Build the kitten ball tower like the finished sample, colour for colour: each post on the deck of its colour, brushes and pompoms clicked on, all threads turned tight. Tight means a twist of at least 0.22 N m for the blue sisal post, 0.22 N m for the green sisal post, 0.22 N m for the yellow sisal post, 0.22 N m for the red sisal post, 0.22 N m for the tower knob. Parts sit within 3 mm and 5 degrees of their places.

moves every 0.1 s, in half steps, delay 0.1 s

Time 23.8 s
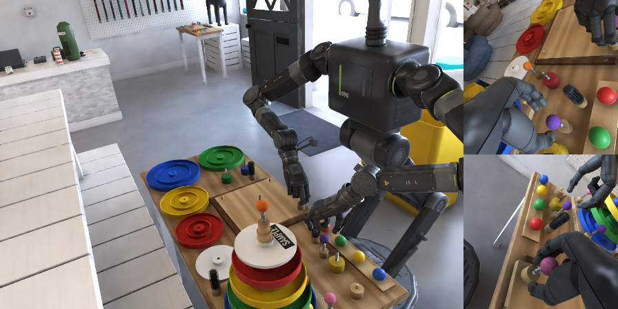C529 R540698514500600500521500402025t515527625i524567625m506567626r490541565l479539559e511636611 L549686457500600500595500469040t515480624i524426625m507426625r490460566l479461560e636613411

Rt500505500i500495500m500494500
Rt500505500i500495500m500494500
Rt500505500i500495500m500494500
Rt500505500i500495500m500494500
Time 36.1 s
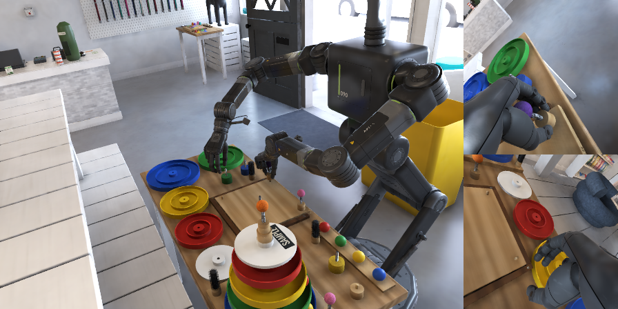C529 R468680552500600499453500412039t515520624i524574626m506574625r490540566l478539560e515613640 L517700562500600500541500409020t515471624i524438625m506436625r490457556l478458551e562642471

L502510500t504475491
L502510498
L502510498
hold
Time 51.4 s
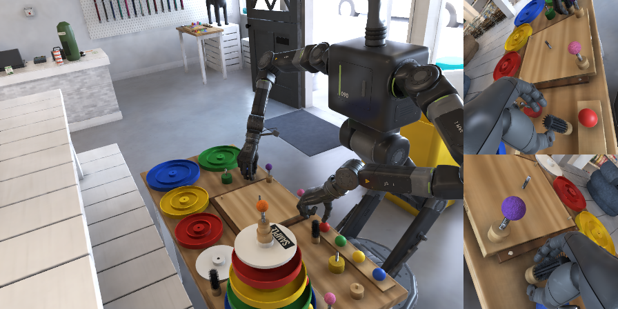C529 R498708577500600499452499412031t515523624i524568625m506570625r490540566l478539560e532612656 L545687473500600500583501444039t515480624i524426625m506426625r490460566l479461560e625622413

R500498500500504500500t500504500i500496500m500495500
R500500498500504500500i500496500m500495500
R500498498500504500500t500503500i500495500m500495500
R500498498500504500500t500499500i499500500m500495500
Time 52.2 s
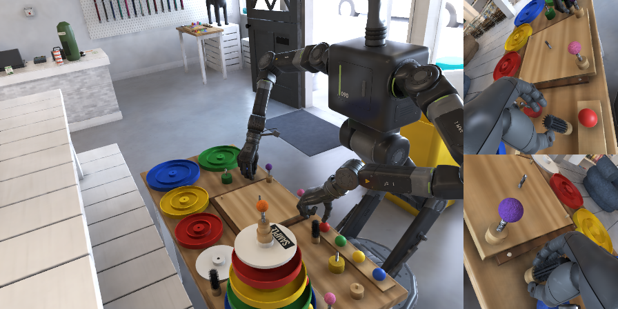C529 R498708577500600499449499414022t515526624i523563625m506563625r490540565l479539559e532613657 L545687474500600500583501444039t515480624i524426625m506426625r490460566l479461560e625622413

R500496500t501515496i499492497m500494497r500500497l501500497
R500482500500502500500t501517495i499491497m500492497r500500497
R495464495502506500500l501500498
R477446472502512500500m500493497r500500497l500500498
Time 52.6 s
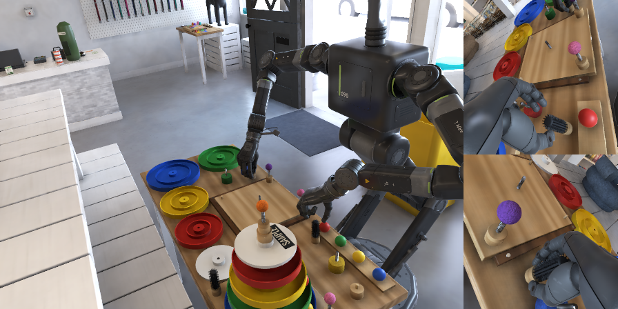C529 R498704577500600499447499415020t515527624i524563625m506563625r490540561l479539555e533611657 L545687474500600500583501444039t515480624i524426625m506426625r490460566l479461560e625622413

R451436444500518500500l500500498
R430448419500520500500e456526459
R418468407500522500500t502517496r500501498l500501498e441544435
R411482400500524500500e437552420
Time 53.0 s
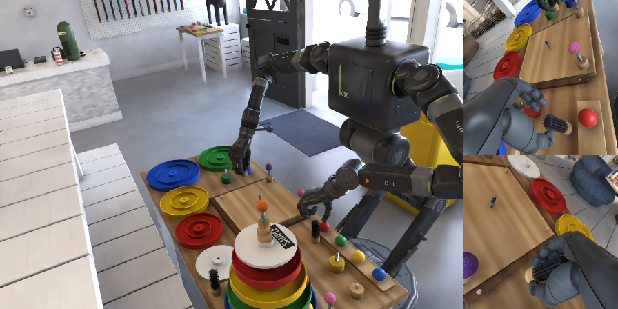C529 R488695565500600499438500422020t515527624i524563625m507563625r490540559l479539553e528613653 L545687474499600500583501444039t515480624i524426625m506426625r490460566l479461560e625622413

R411490400500526500500t503519494i498490497m499491496r500501498
R413494404500524502500t503522493i497488497m499490496r500501498l500501499
R421502413500522502500t503524492i497487496m499489496
R446512439500516502500m500489495r500501499l500501499
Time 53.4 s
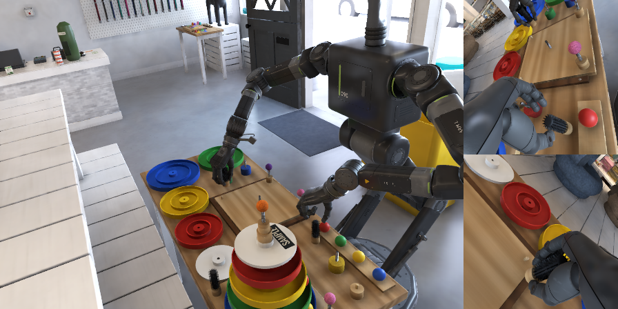C529 R468694543500600500424500435020t515528624i524563626m506562625r490542556l478541551e514626630 L545687473500600500583501444039t515480624i524426625m506426625r490460566l479461560e625622413

R470520467500510502500r499502499
R490516490500506502500
R498506500
Rt502517495i499490497m500493497
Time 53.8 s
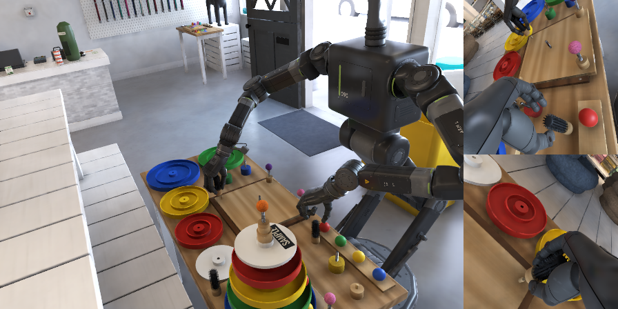C529 R464697538500600500421500439020t515528624i524563626m506562625r490543556l478542551e512630624 L545687473500600501583501444039t515480624i524426625m506426625r490460566l479461560e625622413

hold
hold
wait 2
R502498502
hold
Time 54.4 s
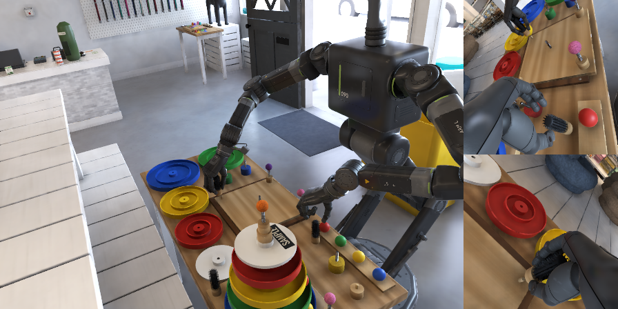C529 R464697538500600500421500439020t515528624i524563626m507563625r489543556l478542551e512630625 L545687473500600501583501444039t515480624i524426625m506426625r490460566l479461560e625622413

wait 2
R504498501
R508500501
R512502498
R512502498
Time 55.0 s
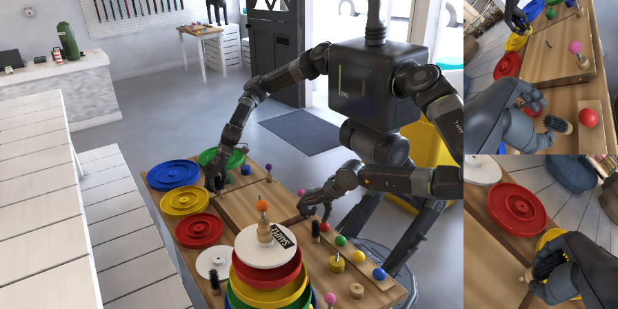C529 R465697538500600500421500439020t515528624i524563626m507563625r489543556l478542551e513630625 L545687473500600500583501444039t515480624i524426625m506426625r490460566l479461560e625622413

R512502498t503517495
R508504501
R506508499
R502510500
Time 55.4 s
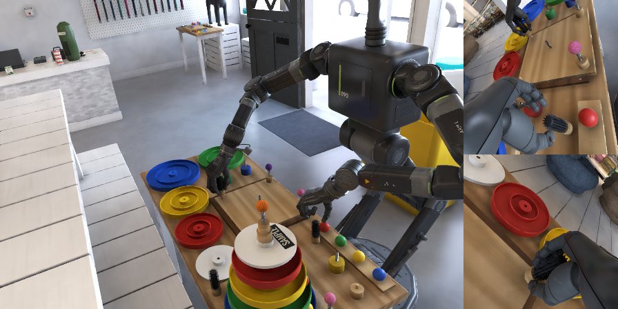C529 R466698538500600500421500439020t516528624i524563626m507563625r489543556l478542551e513631625 L545687473500600501583501444039t515480624i524426625m506426625r490460566l479461560e625622413

R502510500
R500510502
R500510502
R500512502
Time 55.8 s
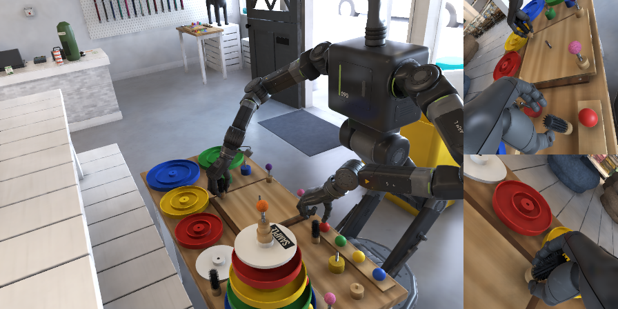C529 R467700538500600500421500439020t516528624i524563626m507563625r489543556l478542551e513632625 L545687473500600500583501444039t515480624i524426625m506426625r490460566l479461560e625622413

R502512500
R502508500
hold
Rm499494498
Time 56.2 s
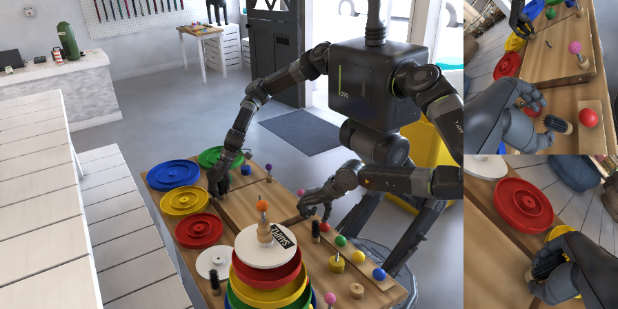C529 R466703538500600500421500439020t516528624i524563626m507563625r489543556l478542551e514633624 L545687473500600500583501444039t515480624i524426625m506426625r490460566l479461560e625622413

hold
hold
R500502502t503520494i497487496m500492497
R500508500t503525491i497485494m500489495
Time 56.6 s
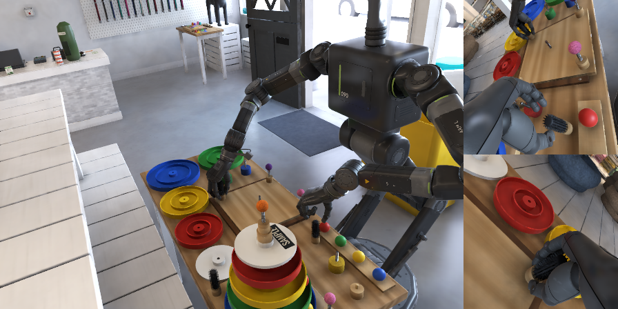C529 R466703538500600500421500439020t516528624i524563626m506563625r489543556l478542551e514633624 L545687473500600500583501444039t515480624i524426625m506426625r490460566l479461560e625622413

R500512500t503526490i497484494
R500514500t504530488i497483493m500488495
Rt505534486i497482493m499487495
Rt505535486
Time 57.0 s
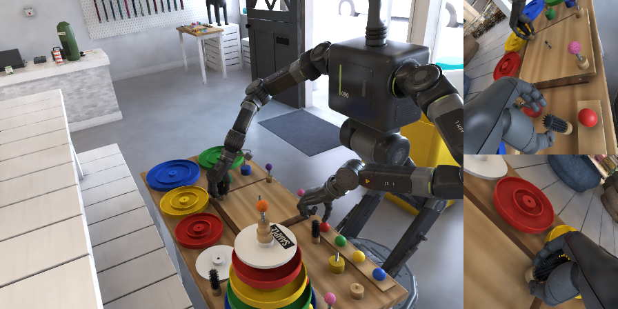C529 R466703538499600499421499439019t515527624i524562625m506562624r489543556l478542551e514633623 L546687473499600500583501444039t515480624i524426625m506426625r490460566l479461560e625622413

hold
Rm500487494
hold
R501514504
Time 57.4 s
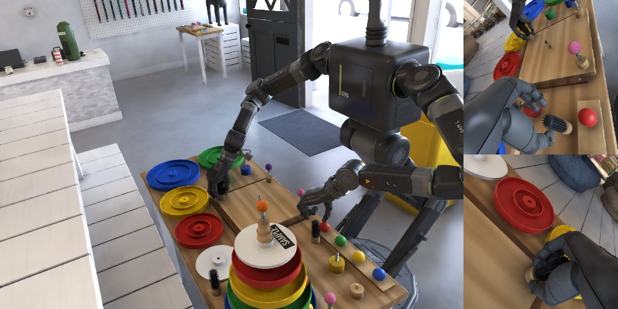C529 R466703538499600499421499439019t516528624i524562625m505561624r489543556l478542551e514633623 L546687473499600500583501444039t515480624i524426625m506426625r490460566l479461560e625622413

R503516504
R503520504e500500498
R501522504
R501522504
Rt503534485i497483493m500486493
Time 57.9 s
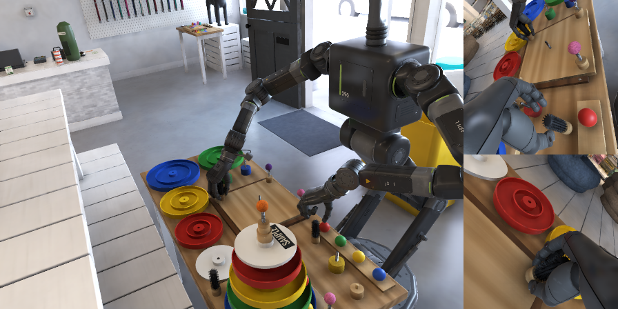C529 R466703537499600499421499439019t516528624i524562625m505561624r489543556l478542551e513633623 L546687473499600500583501444039t515480624i524426625m506426625r490460566l479461560e625622413

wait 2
R501526504
R501530506
hold
R501528506502500498500
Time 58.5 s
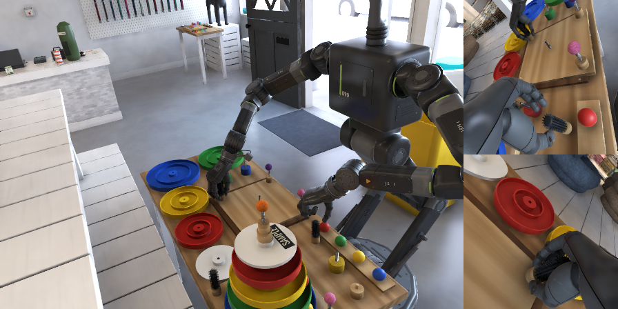C529 R466704537499600499421498439018t515527623i523561624m504560623r489543556l478542551e513633623 L546687473499600500583501444039t515480624i524426625m506426625r490460566l479461560e625622413

hold
hold
R503514506t503527491i498488496m501490496
R503502506t501509498i499496499m500496499
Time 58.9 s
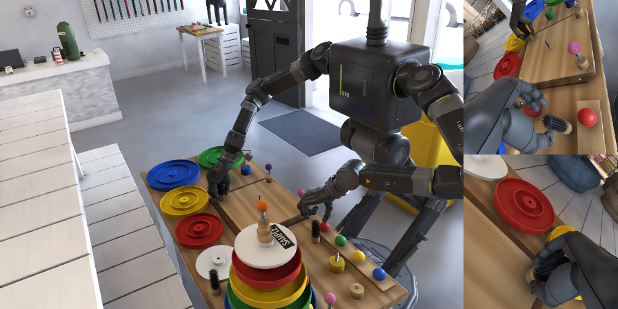C529 R466704537499600498421498439019t515527623i523561624m504560623r489543556l478542551e513633623 L546687473499600500583501444039t515480624i524426625m506426625r490460566l479461560e625622413

R501500506t500499500i500499500m500499500
R501498504t500498500i500500499m500500499
R503484504t500498500i500501500m500501500
R503462504t500498500i500502500m500502500
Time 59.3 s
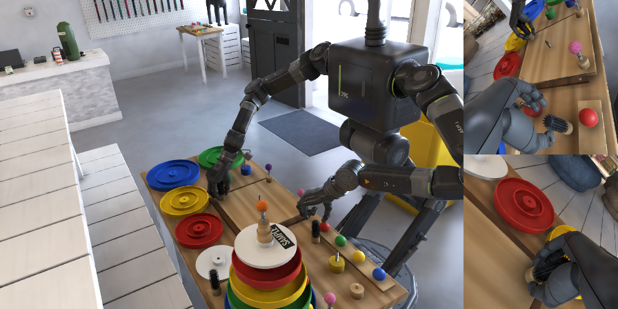C529 R466703537500600499421500439023t515525624i524563625m504562624r489543556l478542551e513632624 L545687473500600501583501444039t515480624i524426625m506426625r490460566l479461560e625622413

R503426504t500496500i500504500m500505500r500499501l500499501
R502402502t500498500i500505500m501506500r500499502
R502414502m501505501r500498506l501498505
R502440502t500500501m501503501r500499504l501499504
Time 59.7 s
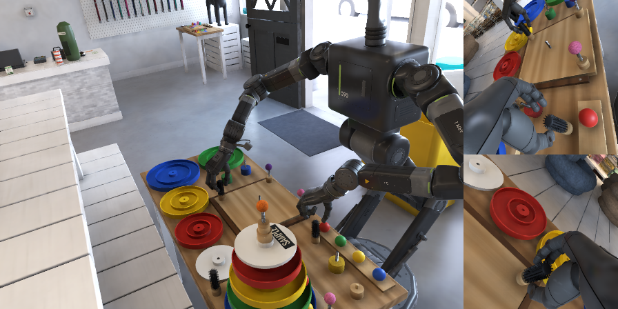C529 R467688538500600499421499439031t515522624i524569625m505568624r490542557l478541552e512626627 L545687473500600500583501444039t515480624i524426625m506426625r490460566l479461560e625621413

R502472502t500501501m501502501r500499507
R500488500i500501500l500500502
Rr500499503
Rr500500502l500500502
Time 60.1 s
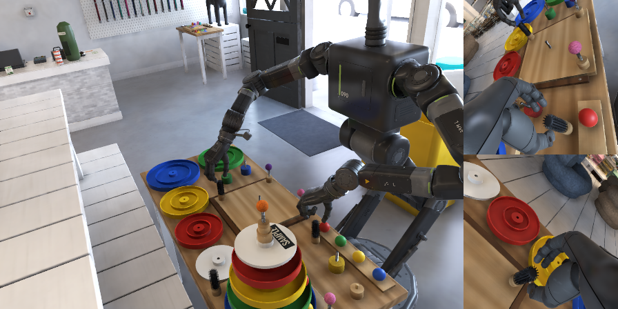C529 R467683538500600500421500439032t515523624i524570625m506570625r490540565l478540556e512624628 L545687473500600500583501444039t515480624i524426625m506426625r490460566l479461560e625622413

Rl501500502
Rt500506500i500496501m500495500l501500503
R502500498
Rt500505500i500495500m500495500
Rt500505500i500493500m500495500
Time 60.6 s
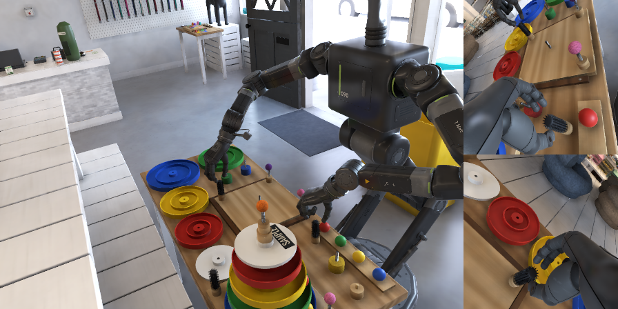C529 R467683538500600499421500439024t515528625i524567626m506566625r490540566l479539560e511625628 L545687473500600500583501444039t515480624i524426625m506426625r490460566l479461560e625622413

R502502500t500504500i500494500m500495500
R502506500t500504500i500494500m500495500
R502510500t500505500i500493500m500495500
R500510502t500505500i500494500m500495500
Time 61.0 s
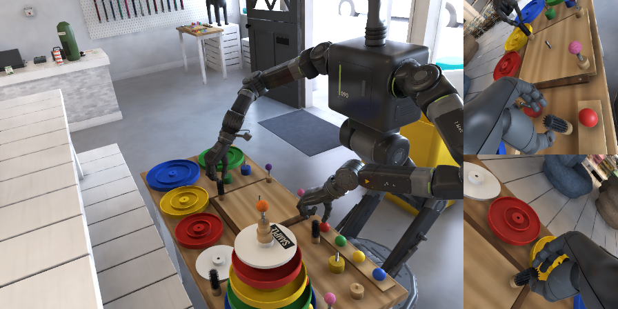C529 R467684538500600499421500439013t515532625i524560626m506561625r490540566l479539560e511625628 L545687473500600500583501444039t515480624i524426625m506426625r490460566l479461560e625622413

R500514502t500505499i500493499m500496500
R503518504t500501500i500494500m500496501
R505522503e500502498
R503526506m500497501
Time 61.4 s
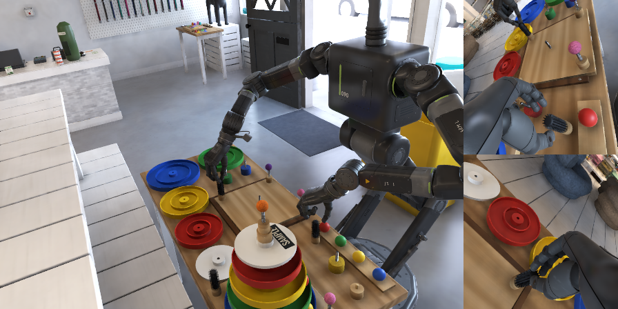C529 R467684537499600499421498439003t515534625i524552626m506553624r490540566l479539560e511625627 L545687473499600500583501444039t515480624i524426625m506426625r490460566l479461560e625622413

R503530506t500507498i499497498m500501500
R505536505t501512496i499496498m500500499r500500498l500500498
R505540505t501517495i498494498m500498499r500500497l501500497
R503544508i498493497r500500497
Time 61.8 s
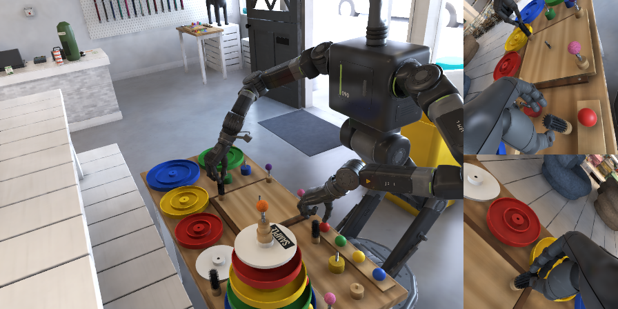C529 R467684537499600498421498439003t515534625i524552626m506551623r490540565l478539559e511625627 L546687473499600500583501444039t515480624i524426625m506426625r490460566l479461560e625622413

R503548508r500500497l501501497
R505552507r500500497
R494502499500500500500
Rr500500497l500500498
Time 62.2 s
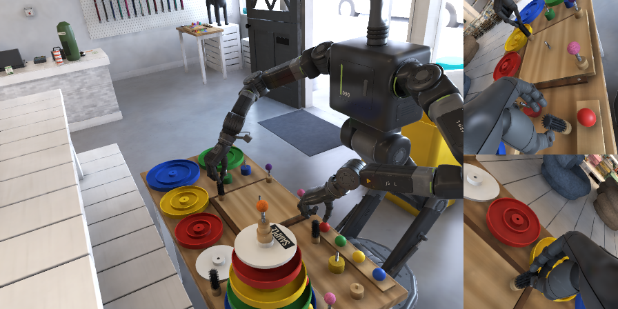C529 R467685537499600498421498439000t514536624i525553626m506549623r490540561l479540555e511625627 L546687474499600500583501444039t515480624i524426625m506426625r490460566l479461560e625622413

hold
Rr500501497l500500498
Rr500501497l500501498
L500500500
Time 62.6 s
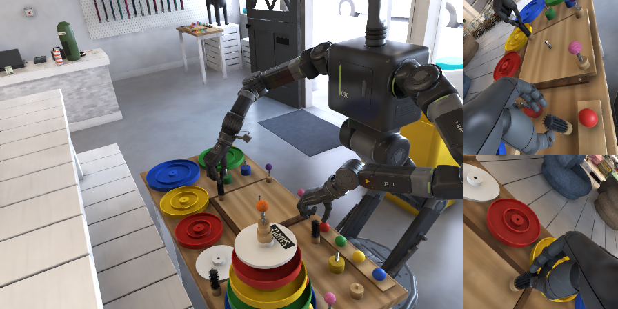C529 R466684537499600498421498439001t514534625i524551625m506549623r490541558l478541553e511625627 L545687473499600500583501444039t515480624i524426625m506426625r490460566l479461560e625622413

Rr500501499
R496498501502500500500t502512496i498497499m500503501r500500501 L498508498
R496488501504500497500t502500498i500508500m500513502r500498503l500500503 L496518499
R496486501t501490499i500517500m500520502r500499506l501498504 L496538499
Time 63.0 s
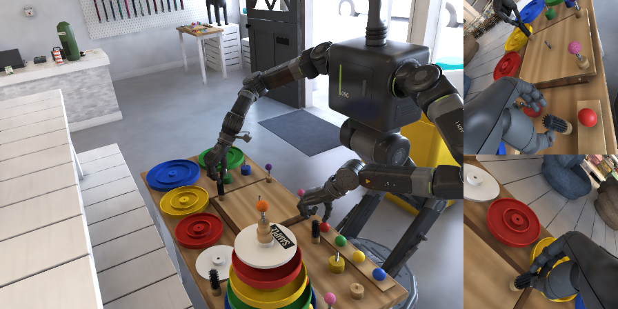C529 R466684537500600499421499439002t514535625i524552626m506551623r490541558l478541552e511625626 L545688473499600500583501444039t515480624i524426625m506426625r490460566l479461560e625622413

Rt501486500i500517500m500518501l500499503 L498556500
Ri500513500r500500503l500499502 L502570500
Rr500500502l500500502 L502572502
Rr500500502 L502558502
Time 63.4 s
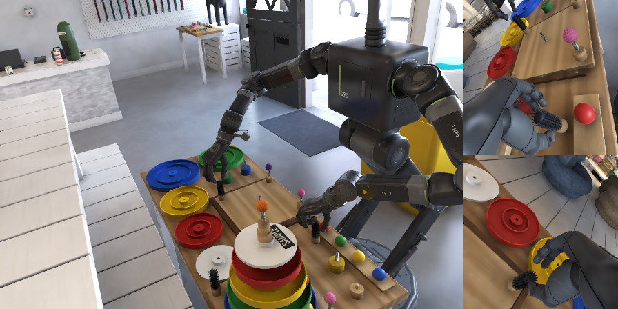C529 R466683537500600499421500439033t515523624i524571625m506571625r490540563l478540556e511624626 L545700473500600501583500444039t515480624i524426625m506426625r490460566l479461560e624628415

R502498500r500500502l500500502 L502540500
Rr500500502 L500522500
hold
Rl501500501
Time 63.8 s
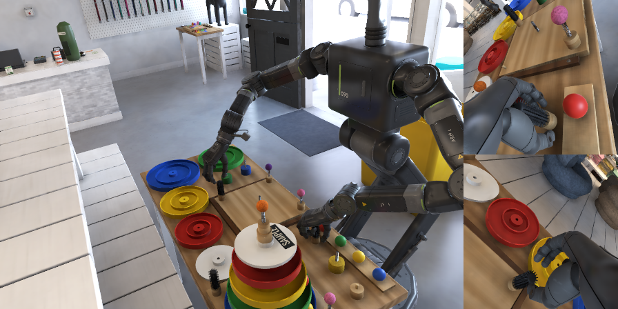C529 R466683537500600499421500439035t515522624i524572625m506572625r490540565l478540558e511624626 L545708473500600501583501444039t515480624i524426625m506426625r490460566l479461560e623631417

L502498500
hold
Rl500499501
Li500501500
L500498500500502500500t500496500i500505500m500504500
hold
L500498500500504500500t500496500i500505500m500504500
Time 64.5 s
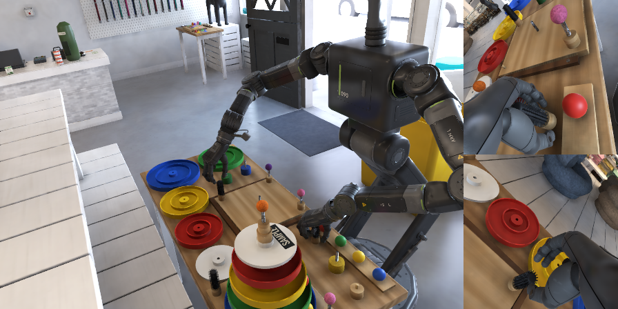C529 R466683537500600499421500439035t515522624i524572625m506572625r490540566l479539560e511624626 L545708473500600500583501444037t515479624i524428625m506427625r490460566l479461560e623631417

L500498502500504500500t500497500i500505500m500504500
L500498500500504500500t500497500i500505500m500504500
L502498502500504500500t500497500i500505500m500504500
L502498500500504500500t500497500i500505500m500504500
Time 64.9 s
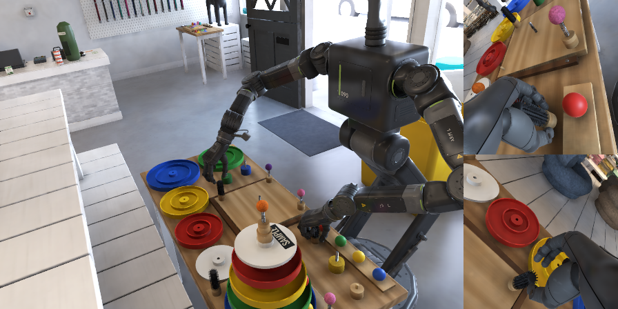C529 R466683537500600499421500439035t515522624i524572625m506572625r490540566l479539560e511624626 L545708473500600501581500442026t515475624i524435625m506433625r490460566l479461560e623630416

Lt500501500i499500500m500504500
Lm500504500
Li500499499m500505500
Lt500492499i500505499m500502499r500500499l500500499
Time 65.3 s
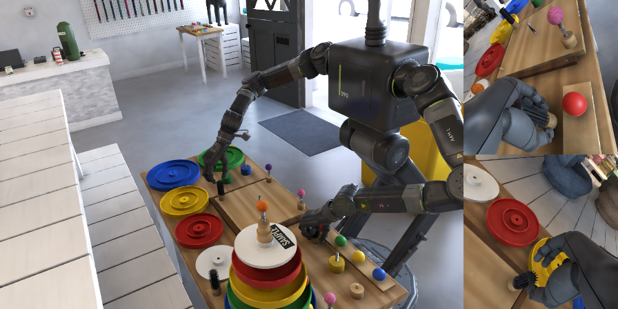C529 R466683537500600499421500439035t515522624i524572625m506572625r490540566l479539560e511624626 L545708473500600501580500440024t515476624i523436626m506438625r490460566l479461560e622630416

Lt501485497i500508498m500503498r500500497l501500497
L500500502500502500500
L500500502500504500500t501485496i499508498m500506497r500500497l501499497
Lt502483495i498509497m500507497r500500497l501500497
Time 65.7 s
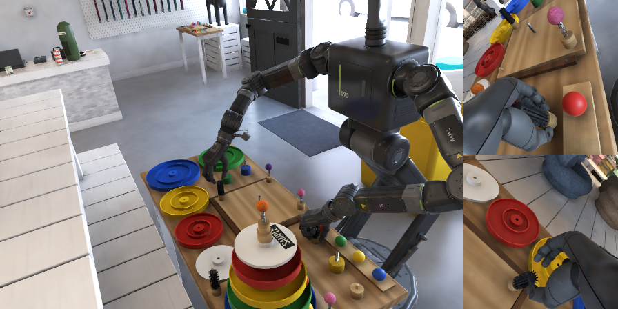C529 R466683537500600499421500439035t515522624i524572625m506572625r490540566l479539560e511624626 L545708473500600501580500440021t515473624i524437625m506438625r490460564l479461557e622630416

Lr500500497l500500498
Lr500500497l500500498
Lr500499497l500500498
Ll500499498
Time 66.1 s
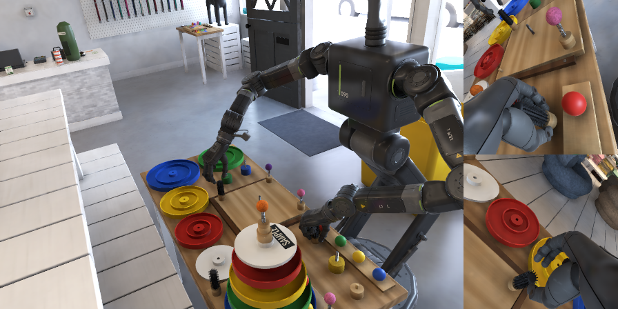C529 R466683537500600499421500439035t515522624i524572625m506572625r490540566l479539560e511624626 L545708473500600501579500439020t515473624i524437625m507438625r490460559l479461554e622629416

hold
Lr500499498l500499499
L502498502
hold
Li498510497r500499499l500499499
hold
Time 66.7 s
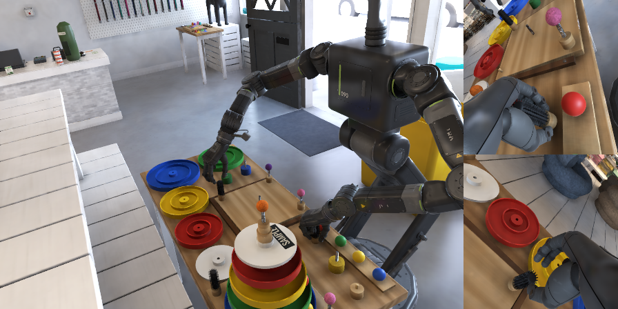C529 R466683537500600499421500439035t515522624i524572625m506572625r490540566l479539560e511624626 L545708473500600501579500439020t515473624i524437625m507438625r490458556l478459551e622629416

hold
R492488512t500496500i499504500m500505500 L500482502
R481480528500502500500t500493500i499507500m500507500 L497462507
R458478559500504500500i500506500 L478446537500498500500
R440482584500506500500 L457444567
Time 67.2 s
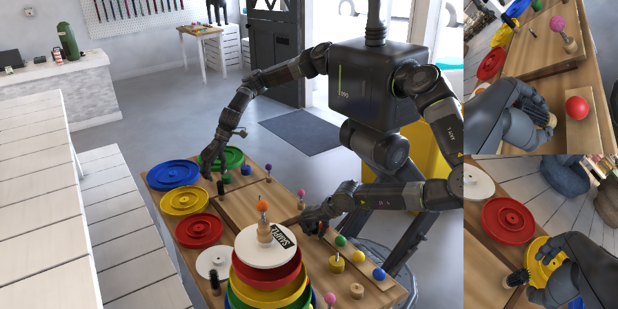C529 R462680542500600500420500440047t515516624i523578625m506578625r490540566l479539560e511622630 L544702476500600501579500439020t515473624i524437625m507438625r490458556l478459551e621629416

R425486603500506500500 L428452586500496500500t503482495m499508497r499499499
R424492607500506500500e515468540 L407466582t503483495m499507497e394534542
R422494610500506500500e512470532 L388480567500496500500e385526549
R422496608500506502500 L378486547t502482495e388514553
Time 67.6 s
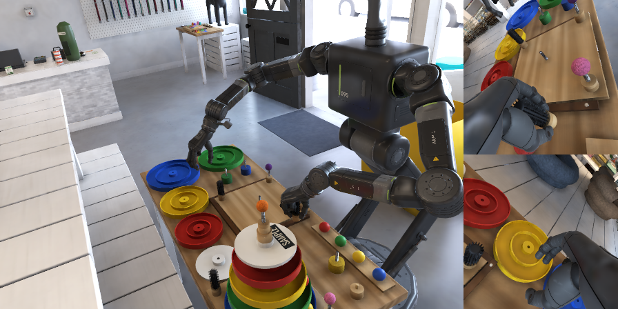C529 R446678564500600500418500443049t515515624i524579625m506579625r490540566l479539560e514616638 L525694492500600501581500441020t516473624i524437625m506439625r490457556l478459551e601635424

R425500603500506502500 L372492523500496502500t502480494i498512496m500508497e398504551
R434502595500506500500 L372492501t502477492i498513495m500509496
R452508570 L378498478500496502500t502476492i498514495m500510496
R471512542500504502500 L391504461
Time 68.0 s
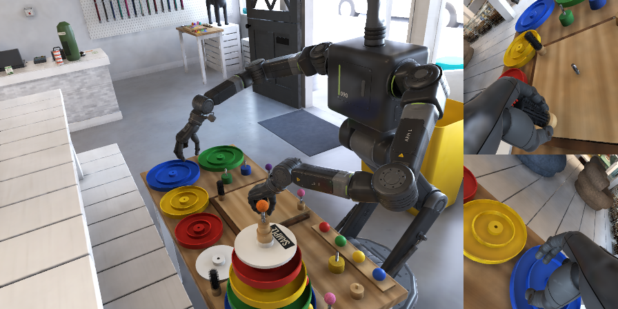C529 R432679583501600499415500447049t515515624i524579625m506579625r490540566l479539560e515614640 L499694494501600501582500443020t516473624i523437625m506439625r490457556l478459551e581635434

R491510516502502502500 L426514463
L462518470498498502500
L489514484
Lt502479493i498512496m500508496
